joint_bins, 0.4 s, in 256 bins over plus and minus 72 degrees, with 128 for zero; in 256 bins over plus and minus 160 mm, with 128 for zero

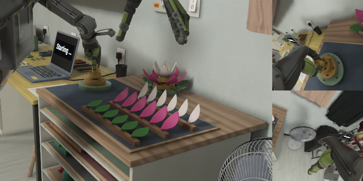R joints 80 79 -43 114 -98 93 -149, 421 -380 386, 0 -1 -100, 100 0 0, 96, tips 15 -12 123, 21 106 124, 4 106 125, -13 107 122, -28 104 102. L joints 51 98 -79 127 42 -82 121, 289 515 109, -1 1 -100, -19 -98 0, 18, tips 16 -28 124, 23 -61 126, 6 -60 125, -11 -43 56, -22 -42 51. Torso joints 455. Base. Camera 334 -1085 493, 9 95 -29, 100 -8 4

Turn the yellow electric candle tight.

128 128 128 128 128 128 128 255 128 128 128 128 128 128 128 128 128 128 128 128 128 128 128 117 149 123 126 112 197 76 8 128 128 128 128 128 128 128 128 128 128 128 128 128 128 128 128 128 128 128
